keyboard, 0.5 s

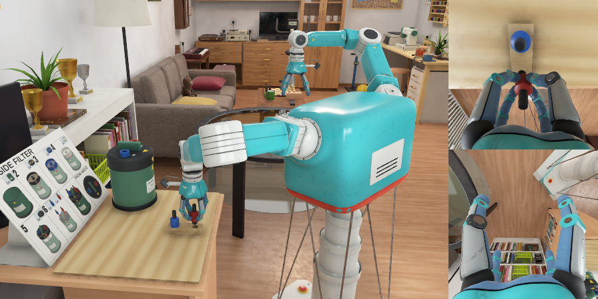R 304 366 1580, 0 100 0, -77 0 -64, 126, tips 0 -73 123, 72 0 123, 0 72 123, -72 0 123. L -96 619 983, 0 100 0, -63 0 78, 20, tips 0 16 122, 15 0 122, 0 -18 122, -18 0 122. Base. Camera 685, 0 38 93, 100 0 0

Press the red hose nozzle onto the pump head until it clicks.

L> a41 r86 w44 x15
